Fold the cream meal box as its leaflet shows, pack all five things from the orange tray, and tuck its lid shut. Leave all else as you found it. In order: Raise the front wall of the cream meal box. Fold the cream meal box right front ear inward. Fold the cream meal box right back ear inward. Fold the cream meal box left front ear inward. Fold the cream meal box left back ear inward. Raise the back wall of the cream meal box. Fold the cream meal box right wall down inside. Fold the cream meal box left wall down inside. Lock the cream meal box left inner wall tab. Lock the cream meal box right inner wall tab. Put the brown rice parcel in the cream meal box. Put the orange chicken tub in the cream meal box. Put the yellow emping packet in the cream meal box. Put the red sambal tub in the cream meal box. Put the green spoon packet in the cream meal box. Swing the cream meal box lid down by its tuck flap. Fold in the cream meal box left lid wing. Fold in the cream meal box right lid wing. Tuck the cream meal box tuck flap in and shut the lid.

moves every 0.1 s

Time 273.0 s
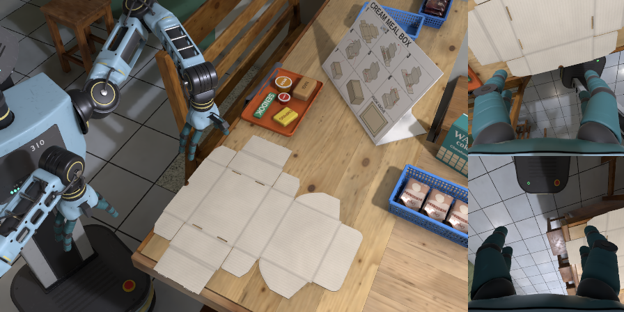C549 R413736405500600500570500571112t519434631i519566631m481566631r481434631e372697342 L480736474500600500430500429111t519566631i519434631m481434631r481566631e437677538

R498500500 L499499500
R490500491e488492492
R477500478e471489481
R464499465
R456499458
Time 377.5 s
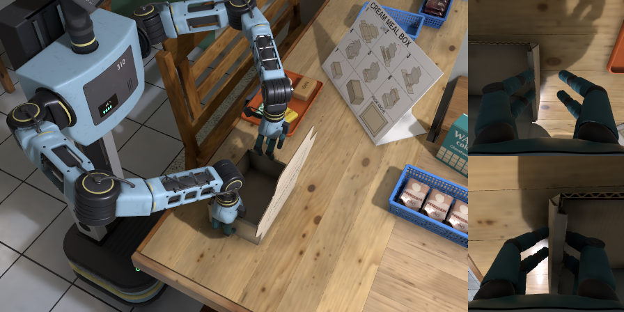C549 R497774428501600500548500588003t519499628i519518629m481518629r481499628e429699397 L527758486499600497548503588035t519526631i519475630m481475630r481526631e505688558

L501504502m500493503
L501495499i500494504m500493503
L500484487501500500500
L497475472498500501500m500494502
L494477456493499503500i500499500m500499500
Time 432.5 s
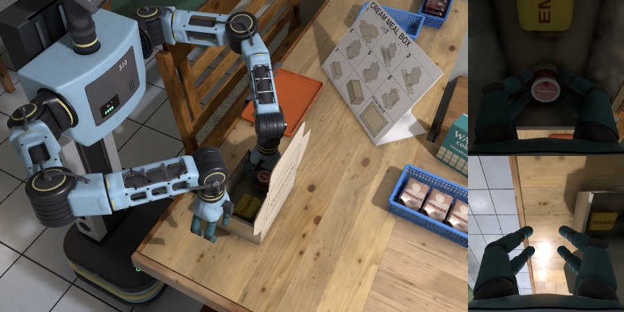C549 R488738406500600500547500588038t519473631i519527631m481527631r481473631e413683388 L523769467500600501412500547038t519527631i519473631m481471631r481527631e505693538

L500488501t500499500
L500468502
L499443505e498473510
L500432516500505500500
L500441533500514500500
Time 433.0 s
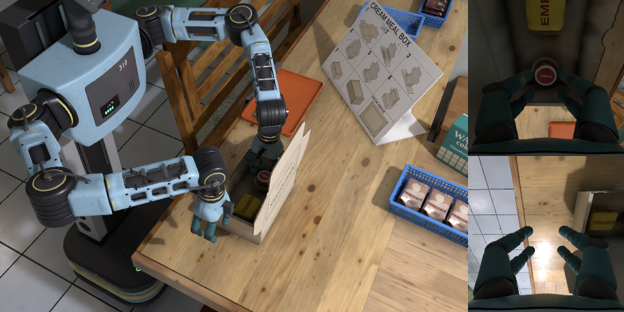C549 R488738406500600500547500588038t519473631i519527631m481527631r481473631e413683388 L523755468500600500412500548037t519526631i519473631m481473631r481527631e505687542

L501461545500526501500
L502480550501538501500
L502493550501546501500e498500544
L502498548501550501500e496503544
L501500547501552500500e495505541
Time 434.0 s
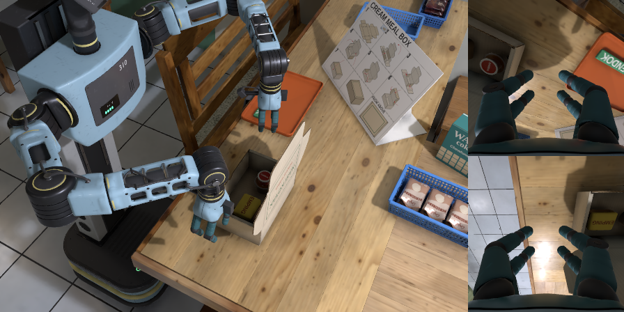C549 R488738406500600500547500588038t519473631i519527631m481527631r481473631e413683388 L525746504500600500511500599037t519526631i519473631m481473631r481527631e500686576

L501502547501553500500
L501501547501553500500
L501501546501553501500
L501501546501552501500
L502501546501552501500
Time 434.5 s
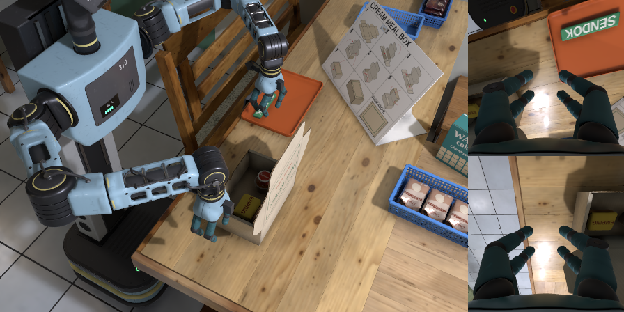C549 R488738406500600500547500588038t519473631i519527631m481527631r481473631e413683388 L526747522500600500574500568037t519526631i519473631m481473631r481527631e493690591

L501501546500552500500
L501501546500552500500
L501501546500552500500
L501502546501553500500
L501503546501553500500
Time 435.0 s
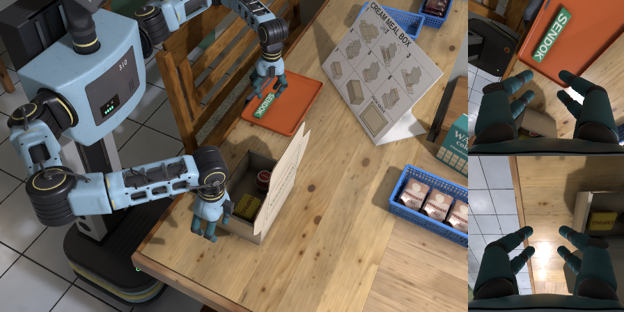C549 R488738406500600500547500588038t519473631i519527631m481527631r481473631e413683388 L527747540500600499600500504037t519526631i519473631m481473631r481527631e483695603

L501512543501548500500
L501528538501539500500
L500534529501527500500
L500527518
L499514509500507499500
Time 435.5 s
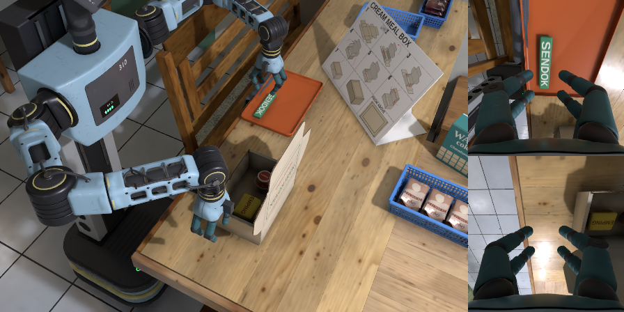C549 R488738406500600500547500588038t519473631i519527631m481527631r481473631e413683388 L528756554499600500589501455037t519526631i519473631m481473631r481527631e475698609

L499505503500503499500
hold
hold
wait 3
L498499499
hold
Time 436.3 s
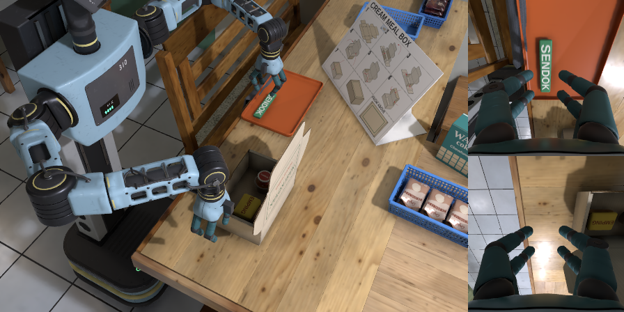C549 R488738406500600500547500588038t519473631i519527631m481527631r481473631e413683388 L528758555500600500588500453037t519526631i519473631m481473631r481527631e474699609

hold
hold
L498516497t500503500i500498500m500498500r500502500
L497533495
L497543495r500502500
L497542497
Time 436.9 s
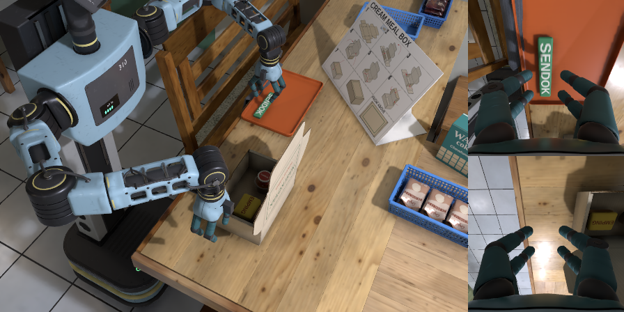C549 R488738406500600500547500588038t519473631i519527631m481527631r481473631e413683388 L527766553500600501588501453041t519529631i519472631m481471631r481528631e476699609

L497534499r500501500
L498525500
L498515500
hold
hold
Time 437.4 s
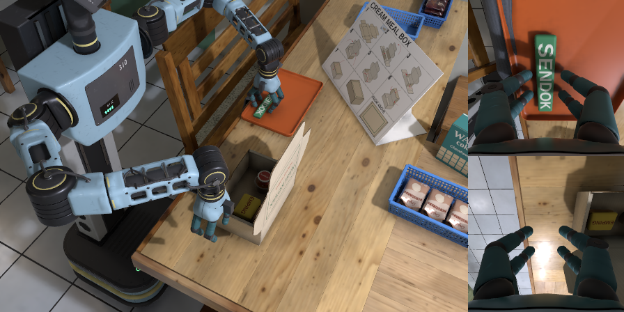C549 R488738406500600500547500588038t519473631i519527631m481527631r481473631e413683388 L527776553500600500588500453041t519529631i519472631m481471631r481529631e477700607

hold
hold
Lt500496500i500504500m500504500r500495500
hold
Lt500496500m500504500r500495500
Lt500496500i500504500m500504500r500495500
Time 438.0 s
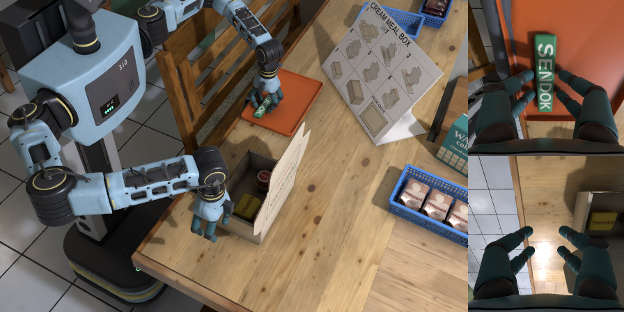C549 R488738406500600500547500588038t519473631i519527631m481527631r481473631e413683388 L527776553500600500588500453034t519526631i519475631m481474631r481525631e477700607

Lt500496500i500504500m500504500r500495500
Lt500496500m500504500r500495500
Lt500496500i500504500m500504500r500495500
Lt500496500m500504500r500495500
Lt500499500i500499500m500499500r500501500
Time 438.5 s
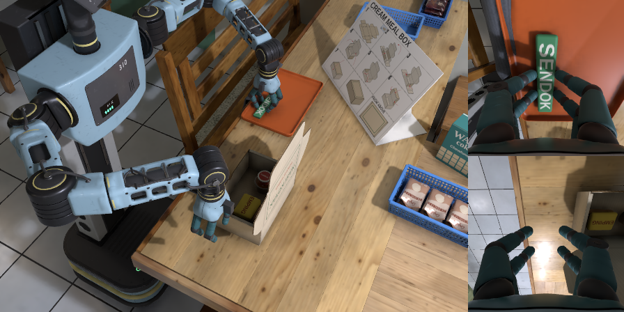C549 R488738406500600500547500588038t519473631i519527631m481527631r481473631e413683388 L527776553500600500588500453025t519520631i519479631m481478631r481520631e477700607

Lt500497499i500506498m500507498r500493497
Lt500492497i500514495m500515495r500485494
Lt500488496i500520493m500521493r500480492
L499498500t500489496m500519493
L499493500
L499484500i500517494
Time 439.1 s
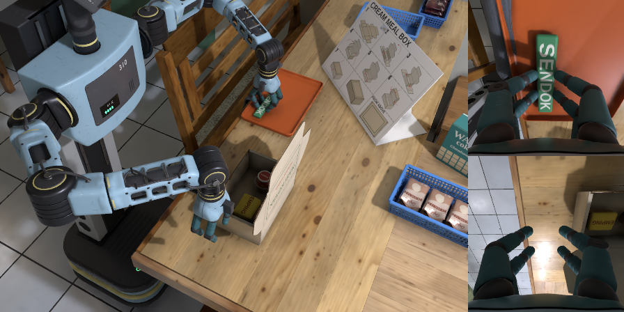C549 R488738406500600500547500588038t519473631i519527631m481527631r481473631e413683388 L527775553500600500588500453022t519519630i519481630m481480631r481518630e477700608

L499469499
L499458499
L499464499
L499477500
L499490500
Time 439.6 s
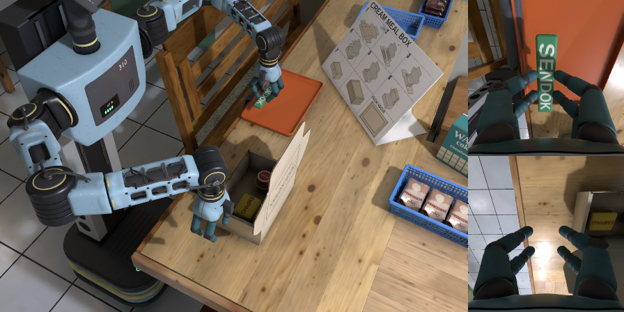C549 R488738406500600500547500588038t519473631i519527631m481527631r481473631e413683388 L527764553500600500588500453022t519519630i519481630m481480631r481518630e475699609

hold
hold
hold
L497475489
L496454476
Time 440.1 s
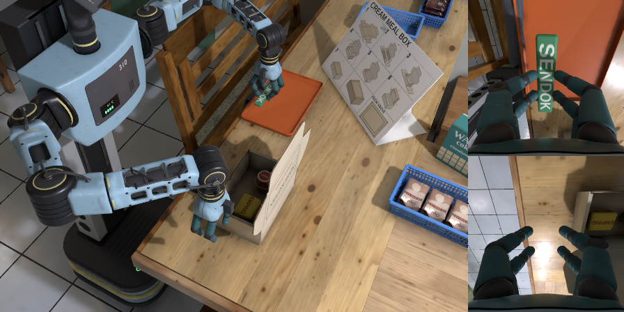C549 R488738406500600500547500588038t519473631i519527631m481527631r481473631e413683388 L527760552500600500588500453022t519519630i519481630m481480631r481518630e475699609

L493453451
L489467429
L487484413e551485450
L486493406e553486439
L485496403e549485432
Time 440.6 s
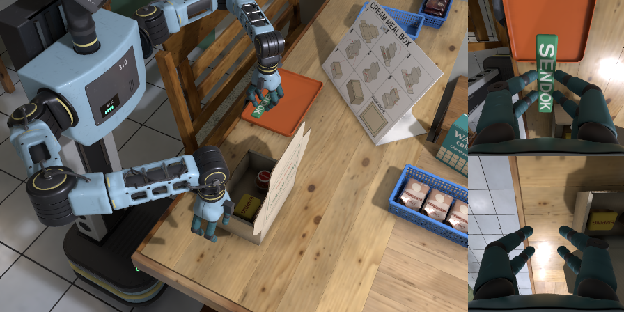C549 R488738406500600500547500588038t519473631i519527631m481527631r481473631e413683388 L523749523500600501588501453022t519519630i519481630m481480631r481518630e490694595

L484497402e544487423
L484498402e537490417
L484498402e529493412
L484499402e520496408
L484499401e510498407
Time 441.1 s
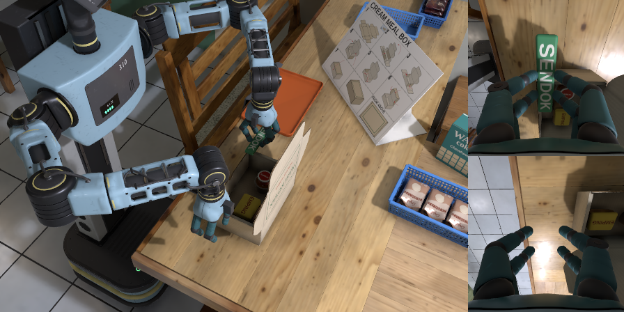C549 R488738406500600500547500588038t519473631i519527631m481527631r481473631e413683388 L518749485499600502588501453022t519519630i519481630m481480631r481518630e505690563

L484499401e500501405
L484500403e490503404
L485511411e482509411
L486524423e477516422
L490534448e481521446
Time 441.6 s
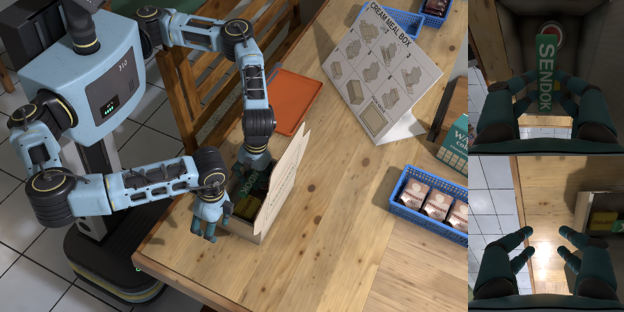C549 R488738406500600500547500588038t519473631i519527631m481527631r481473631e413683388 L513752450499600502588502453022t519519630i519481630m481480631r481518630e502692527

L494538472e488521469
L498533489e494517487
L500525498
L500516500
hold
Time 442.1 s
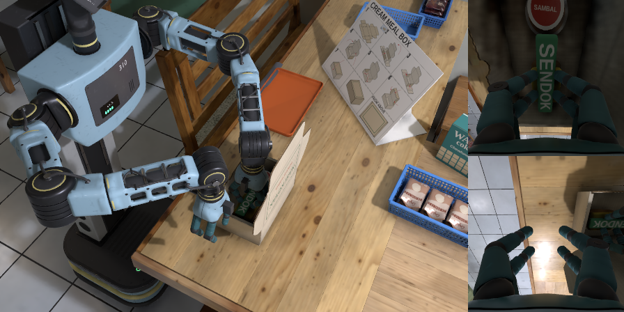C549 R488738406500600500547500588038t519473631i519527631m481527631r481473631e413683388 L512763445500600501588501453022t519519630i519481630m481480631r481518630e498698520

L500503501
hold
hold
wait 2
L500500502
L501500503
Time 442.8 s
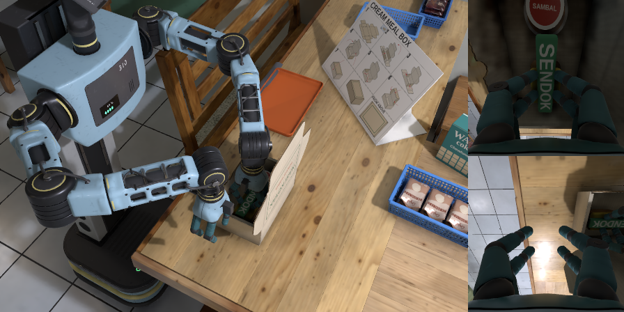C549 R488738406500600500547500588038t519473631i519527631m481527631r481473631e413683388 L512764445500600500588500453022t519519630i519481630m481480631r481518630e499698520

hold
hold
hold
hold
R502489501498487497500t500499500i500501500m500501500r500499500 Lt500495498i500509497m500510497r500490497
R505478501495473493500 L499499502t500499500i500499500m500499500r500499500
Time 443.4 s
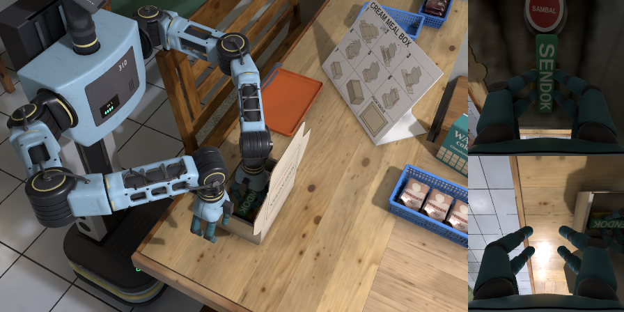C549 R488737406501600500545500589038t519473631i519527631m481527631r481473631e413683388 L512764445500600500588500453022t519519630i519480630m481480631r481518631e499698520

R507469501492462491500 L499492502t500502500i500498500m500498500r500502500
R507465501490457490500 L499483502t500504500i500496500m500496500r500504500
R508464501488456491500e494487501 L501467506t500511500i500490500m500490500r500512500
R509464501487456491500 L504456512499500500500t500515500i500486500m500487500r500516500
R511466502486457492500 L510462529494500503500t500511501i500489501m500490500r500512500
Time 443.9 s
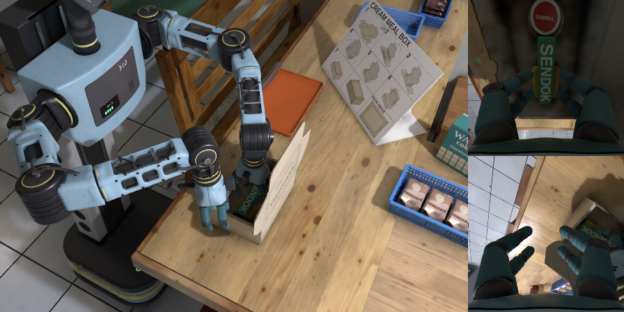C549 R492725405516598491492510599039t519472631i519528631m481528631r481472631e410679387 L513756447500600500588500453042t519529630i519471630m481471631r481528631e500695522

R514468504484457493500 L516476546487500507500e521495565
R520472506483457494500 L521491559480500511500e521507587
R526477508481457495500 L524499566476500514500e513516598
R529484509480458495500 L524503568473500515500e502523599
R532489509479460495500 L523506568473500515500e492526592
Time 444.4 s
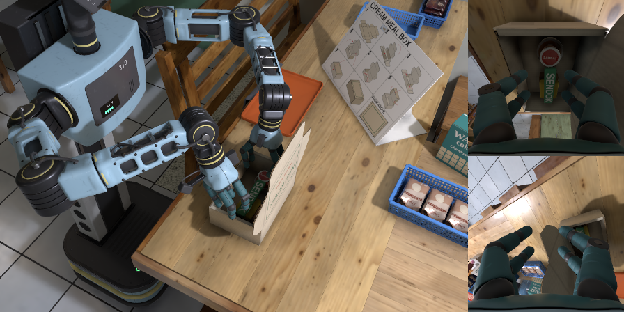C549 R500714407531594483441533574039t519472631i519528631m481528631r481472631e412676389 L520751466487596476588500453054t519535631i519465631m481466631r481535631e506696554

R538492511481466496500 L520514561474499514500e485526579
R542494512485474497500 L517521552477499512500
R534496510490484498500 L512520536484499509500
R521498506 L508514521491500505500
R509499502498496499500
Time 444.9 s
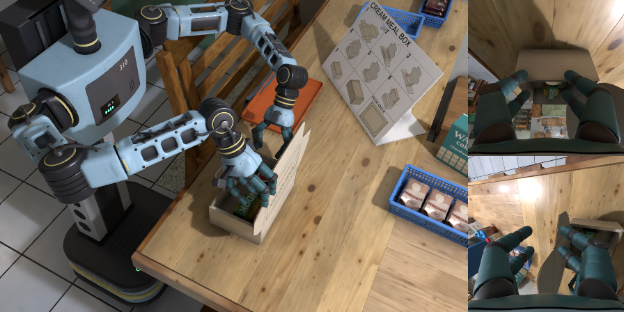C549 R514712411540589478422546542039t519472631i519528631m481528631r481472631e421675395 L527757485474583450589500453054t519535631i519465631m481466631r481535631e501705577

R501499500499499499500
hold
hold
R499500500
hold
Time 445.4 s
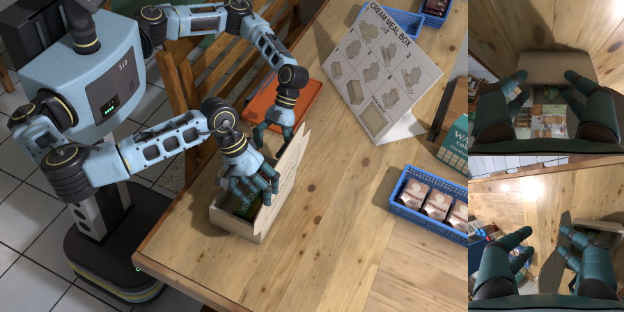C549 R515712411541588478422547541039t519472631i519528631m481528631r481472631e421675396 L527757485473582450588500453054t519535631i519465631m481466631r481535631e501705578

hold
hold
L498499499
L497499499
hold
L498499499
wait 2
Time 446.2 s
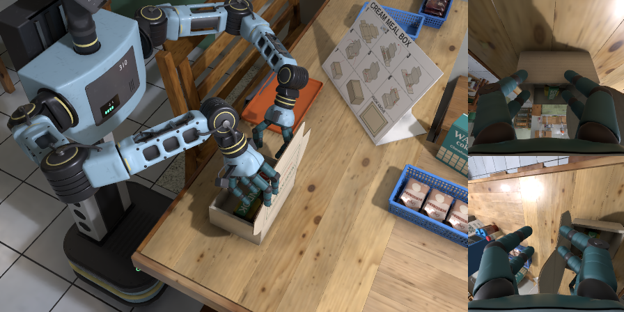C549 R515712411541588478422547541039t519472631i519528631m481528631r481472631e421675396 L526757485473582450588500453054t519535631i519465631m481466631r481535631e501705577

R506499519499500497500t500505500i500495500m500495500r500505500 L498504499
R513500537497500495500e517495517 L497509499
R521500553497500493500t500505500i500495500m500495500r500505500e527493527 L498513499
R524500556497500493500t500505500i500495500m500495500r500505500 L499514500
R519499544497500494500t500505500i500495500m500495500r500505500 L499510500
